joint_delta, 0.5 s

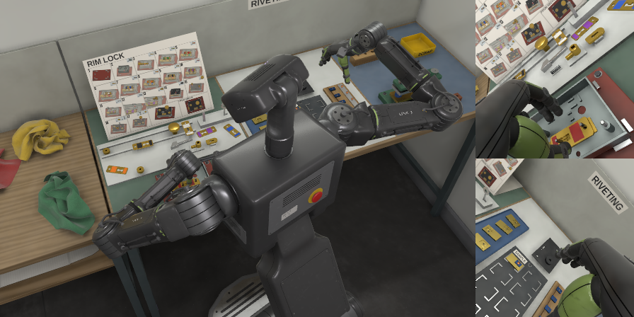R joints 107 117 -86 122 90 -73 6, 300 -490 1101, 1 0 -100, 100 -1 1, 96, tips 15 -12 123, 21 106 124, 4 106 125, -13 107 122, -28 104 102. L joints 42 35 -73 124 16 -82 63, 396 60 873, 3 1 -100, -96 28 -2, 36, tips 15 -21 125, 24 -72 125, 6 -72 125, -10 -41 66, -21 -39 59. Torso joints 470. Base. Camera -542 517 2169, 53 -38 -76, -60 -80 -2

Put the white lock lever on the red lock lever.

R500500499499500500499500t500500500 L545450525451546480474540t500522500i500478500m500478500r500500501l500500499 B500500500
